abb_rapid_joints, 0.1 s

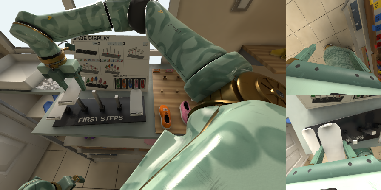R joints 117 22 -107 81 -104 100 71, 559 -113 985, 0 -1 -100, -72 -69 1, 57. L joints 7 -3 -11 106 42 -129 56, 377 167 660, 0 0 -100, 0 -100 0, 110. Torso joints 267. Base. Head -50 49. Camera 147 -59 1298, 42 -50 -76, -76 -65 0
T_ROB_R: MoveAbsJ [117.3,22.0,-106.8,81.5,-104.1,99.8,71.4], vmax, fine, tool0;
T_ROB_R: g_MoveTo 57.1;
T_ROB_L: MoveAbsJ [6.8,-3.4,-11.0,106.1,42.3,-129.2,56.4], vmax, fine, tool0;
T_ROB_L: g_MoveTo 110.0;
Set_torso [266.8];
Set_base [0.0,0.0,0.0];
Set_head [-49.6,49.1];

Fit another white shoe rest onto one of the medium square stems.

T_ROB_R: MoveAbsJ [114.3,19.0,-106.9,77.3,-104.9,97.4,71.7], vmax, fine, tool0;
T_ROB_R: g_MoveTo 47.2;
